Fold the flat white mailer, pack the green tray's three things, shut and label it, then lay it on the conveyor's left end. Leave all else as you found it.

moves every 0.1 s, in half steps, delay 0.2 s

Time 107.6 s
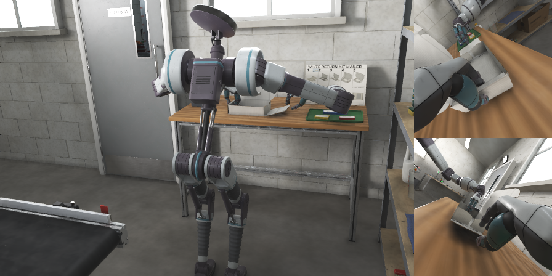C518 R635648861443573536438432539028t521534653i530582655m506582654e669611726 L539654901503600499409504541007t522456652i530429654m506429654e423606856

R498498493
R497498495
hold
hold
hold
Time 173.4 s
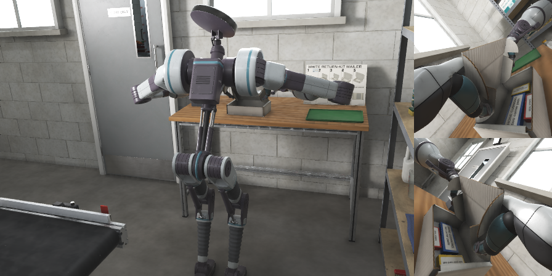C518 R588631878472572563451433555060t522518654i530599654m506599655e672602732 L546630896566572521426567499062t523482653i530401654m506401654e392612837

R523512486503500499500e498518472 L474512509504500499500
R523512486501498498500t499500500e491542470 L473512506502504501500t499499500i500501501
R520520483494490498500t499499500e482562471 L474520502496512505500t498501500
R516526482487482500500t498498500i500498501e478564483 L477526501491518510500t498502500i500502500
R510532482483476501500i500497501 L482532498488524513500i501504500
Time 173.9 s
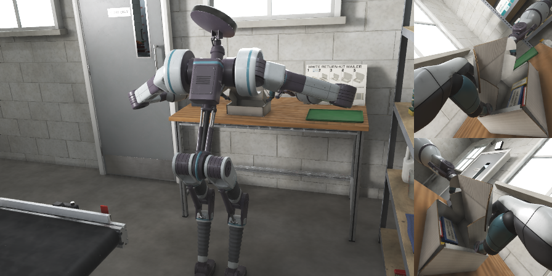C518 R594634874473571565448432552060t523519654i530601654m506599655e672604725 L539633897567571523427568504062t523481653i530398655m506401654e388618831

R504538487479472500500i500497500 L487538496486528517500
R504538493477472499500 L492538498486528517500i500504500
R506542495477472501500i500497499 L494540500484528516500
R505536497481476500500 L495536503486524517500
R504528499485482500500 L497528503489518513500e531490527
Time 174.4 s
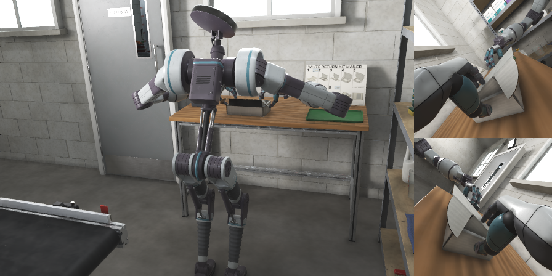C518 R596643869459580543436441550062t521517654i530600655m506599655e667616726 L535643895560580499421559515062t521483653i530400655m506401654e393620834

R502514501490490499500 L498514499493510508500i500503499
L498504499499504504500
hold
Li500501500m500501500
R500504500m501499500 L500504500
